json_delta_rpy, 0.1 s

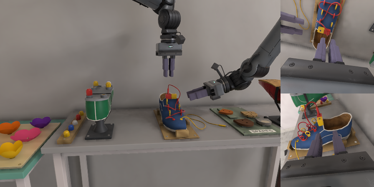R 452 -85 106, 8 95 -31, 100 -9 0, 30. L 442 17 204, 0 0 -100, -9 100 0, 13. Base. Camera -310 172 311, 97 -5 -24, -6 -100 -2

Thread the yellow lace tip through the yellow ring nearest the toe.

{"right": {"position": {"x": -1.0, "y": -0.5, "z": 0.2}, "rotation": {"roll": -0.7, "pitch": 0.3, "yaw": -0.3}}, "left": {"position": {"x": -0.6, "y": 0.2, "z": 0.2}, "rotation": {"roll": 0.2, "pitch": 0.1, "yaw": -1.0}}}
